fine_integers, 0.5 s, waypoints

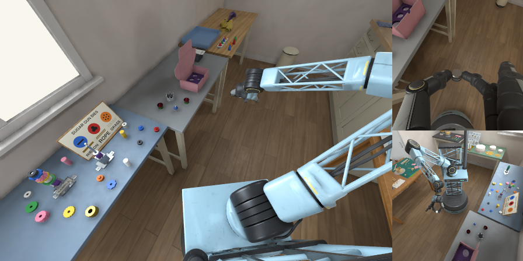R 673 -156 979, 59 -17 -79, -23 -97 3, 20, tips 0 -25 175, 30 103 173, 0 19 177, -30 95 176. Base. Camera 13 195 1577, 58 -7 -81, -11 -99 0
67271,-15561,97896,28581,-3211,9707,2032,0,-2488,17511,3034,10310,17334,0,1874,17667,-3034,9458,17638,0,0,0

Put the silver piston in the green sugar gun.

67282,-15585,102589,28572,-3216,9707,543,0,-1557,17204,3034,10875,16970,0,309,17001,-3034,9453,17644,0,0,1
